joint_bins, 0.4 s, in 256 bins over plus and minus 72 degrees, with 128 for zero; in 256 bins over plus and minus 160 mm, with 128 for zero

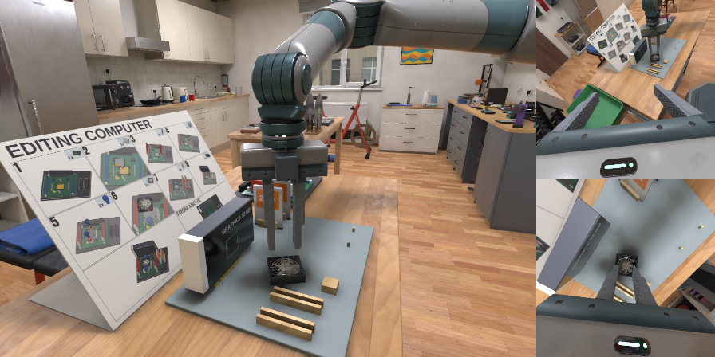R joints 99 6 -113 85 -79 69 149, 615 41 75, 0 0 -100, -96 -27 0, 32. L joints 16 94 -6 101 -47 62 -63, 555 482 329, 48 -62 -62, -86 -47 -19, 128. Torso joints 741. Base. Camera 552 478 337, 19 -93 -32, -98 -19 -3

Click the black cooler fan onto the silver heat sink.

128 128 128 128 128 128 128 64 128 128 128 128 128 128 128 255 128 128 128 128
